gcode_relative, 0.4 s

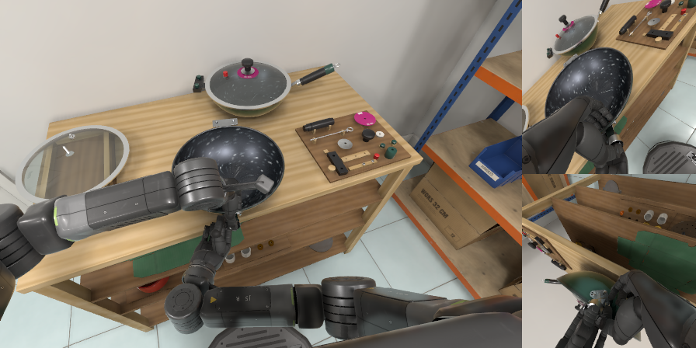R 388 18 71, 87 -30 40, 36 -18 -91, 5, tips 18 33 106, 18 61 108, 6 43 74, -10 40 66, -21 39 60. L 368 -3 90, -23 -7 -97, -96 17 21, 42, tips 16 -17 124, 21 -77 125, 4 -72 125, -12 -71 122, -27 -71 109. Base. Head -10 52. Camera 65 -12 631, 60 -11 -79, -17 -98 0

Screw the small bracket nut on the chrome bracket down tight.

T1 G91 G1 X0.0 Y-0.3 Z0.0 A0.0 B0.0 C0.0 S0.0
T1 M100 (thumb) 0.0 4.2 -0.1
T1 M100 (index) 1.0 -4.8 0.1
T2 G91 G1 X0.0 Y0.0 Z0.0 A0.0 B0.0 C0.0 S27.8
